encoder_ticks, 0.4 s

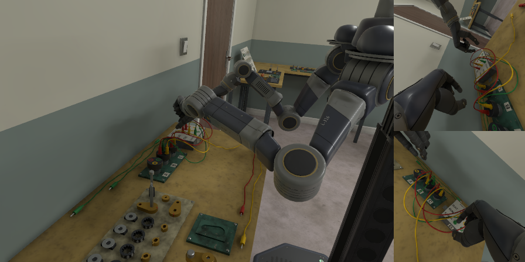R joints 1 32 -15 97 12 -90 4, 541 -85 950, -1 7 -100, 96 27 1, 10, tips 15 29 124, 15 64 125, 6 44 74, -10 40 66, -22 39 60. L joints 56 59 -77 89 93 -45 -72, 585 138 993, 57 -19 -80, -15 93 -33, 7, tips 15 -31 124, 16 -63 125, 7 -43 74, -10 -40 66, -22 -39 60. Torso joints 602. Base. Camera 268 914 1333, 28 -87 -40, -94 -33 6
2062,2407,1876,3157,2184,1027,2096,10,15,29,124,15,64,125,6,44,74,-10,40,66,-22,39,60,2687,2723,1171,3063,3104,1536,1225,7,15,-31,124,16,-63,125,7,-43,74,-10,-40,66,-22,-39,60,602,0,0,2048

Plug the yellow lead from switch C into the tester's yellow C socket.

2097,2255,1879,3354,2029,959,2197,10,15,29,124,15,64,125,6,44,74,-10,40,66,-22,39,60,2727,2736,1143,3173,3038,1543,1340,8,14,-31,124,15,-62,125,7,-43,74,-10,-40,66,-21,-39,60,601,0,0,2048
